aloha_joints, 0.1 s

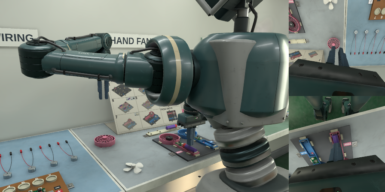R joints 93 8 -113 124 -101 69 -79, 253 5 51, 0 1 -100, -27 96 1, 0. L joints 106 73 -92 117 100 -99 44, 380 328 232, 1 0 -100, 0 100 0, 12. Torso joints 383. Base. Camera -486 440 417, 93 -30 -21, -31 -95 1
[1.841, 1.281, -1.601, 2.043, 1.740, -1.734, 0.773, 0.11, 1.631, 0.147, -1.979, 2.157, -1.754, 1.197, -1.381, 0.00, 0.383, 0.000, 0.000, 0.000]

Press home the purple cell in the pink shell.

[1.841, 1.281, -1.601, 2.043, 1.740, -1.734, 0.773, 0.11, 1.629, 0.146, -1.981, 2.155, -1.757, 1.197, -1.381, 0.00, 0.383, 0.000, 0.000, 0.000]
